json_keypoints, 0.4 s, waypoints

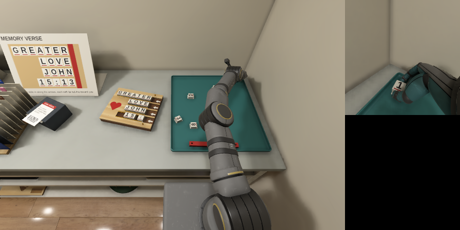R 741 -199 31, 61 9 -79, 16 -99 0, 13, tips 13 20 104, 13 55 105, 6 36 61. Base. Head 0 53. Camera 15 158 633, 61 0 -80, 0 -100 0
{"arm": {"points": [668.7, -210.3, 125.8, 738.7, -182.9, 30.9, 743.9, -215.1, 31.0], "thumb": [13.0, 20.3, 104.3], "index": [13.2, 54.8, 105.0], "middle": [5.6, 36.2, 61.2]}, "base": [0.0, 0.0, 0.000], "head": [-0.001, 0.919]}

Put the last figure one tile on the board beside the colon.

{"arm": {"points": [640.6, -213.0, 173.3, 691.9, -167.5, 74.3, 700.2, -185.6, 72.3], "thumb": [14.1, 31.7, 101.8], "index": [15.1, 44.3, 101.9], "middle": [5.6, 36.3, 57.0]}, "base": [0.0, -0.2, 0.000]}
